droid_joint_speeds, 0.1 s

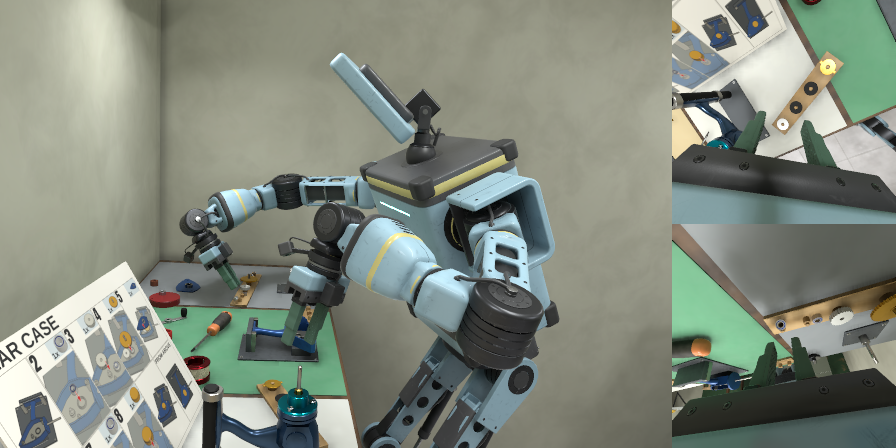R joints 108 45 -101 66 -63 100 42, 485 -342 61, -54 24 -81, -39 -92 -1, 22. L joints 89 61 -57 130 -109 99 4, 444 279 167, 29 2 -96, -81 -53 -25, 50. Torso joints 421. Base. Camera 660 1098 540, -30 -93 -19, -95 30 7

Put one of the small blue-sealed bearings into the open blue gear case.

[-0.18, -0.08, -0.02, -0.16, -0.06, -0.13, -0.13, 0.80, 0.00, 0.00, 0.00, 0.00, 0.00, 0.00, 0.00, 0.55, 0.000, 0.000, 0.000, 0.00]
